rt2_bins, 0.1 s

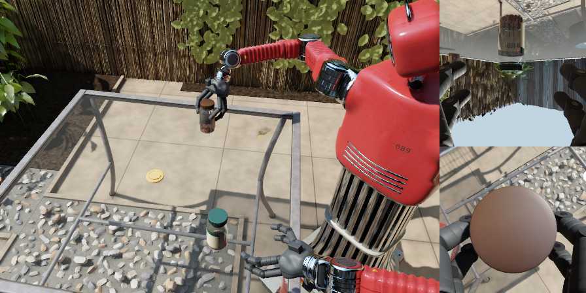R 276 -635 796, 56 13 -82, 23 -97 0, 50, tips 19 -32 146, 18 34 146, -18 34 146, -18 -34 146. L 553 -16 858, 13 -89 -45, 99 14 1, 103, tips 19 60 146, 18 -60 146, -18 -60 146, -18 60 146. Camera 978 339 1674, -46 -59 -66, -79 61 1

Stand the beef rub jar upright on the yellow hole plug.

0 141 131 138 128 128 121 183 128 128 128 128 128 128 128 128 128 128 128 128 128 128 128 128 128 128 45 128 128 128 128 128 128 128 128 128 128 128 128
